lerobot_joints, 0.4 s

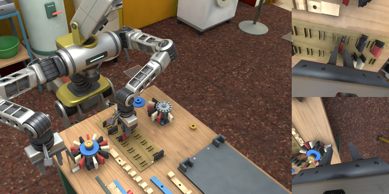R joints 127 67 -116 87 -77 99 21, 439 -420 187, 0 0 -100, -6 -100 0, 50. L joints 104 2 -108 90 -76 73 -11, 390 -59 51, 0 0 -100, -100 9 0, 18. Torso joints 396. Base. Camera 1052 -566 1010, -54 51 -67, 67 74 2
{"right_j1.pos": 126.7, "right_j2.pos": 66.7, "right_j3.pos": -116.2, "right_j4.pos": 86.8, "right_j5.pos": -76.6, "right_j6.pos": 98.7, "right_j7.pos": 21.3, "right_grip.pos": 46, "left_j1.pos": 103.7, "left_j2.pos": 2.2, "left_j3.pos": -108.0, "left_j4.pos": 90.2, "left_j5.pos": -75.6, "left_j6.pos": 72.8, "left_j7.pos": -11.5, "left_grip.pos": 17, "t1.pos": 396.4, "forward.pos": 0.0, "left.pos": 0.0, "turn_left.pos": 0.0}

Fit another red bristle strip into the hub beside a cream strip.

{"right_j1.pos": 126.7, "right_j2.pos": 66.7, "right_j3.pos": -116.2, "right_j4.pos": 86.8, "right_j5.pos": -76.6, "right_j6.pos": 98.7, "right_j7.pos": 21.3, "right_grip.pos": 46, "left_j1.pos": 102.6, "left_j2.pos": 1.9, "left_j3.pos": -109.0, "left_j4.pos": 90.1, "left_j5.pos": -76.6, "left_j6.pos": 71.8, "left_j7.pos": -11.2, "left_grip.pos": 0, "t1.pos": 396.4, "forward.pos": 0.0, "left.pos": 0.0, "turn_left.pos": 0.0}
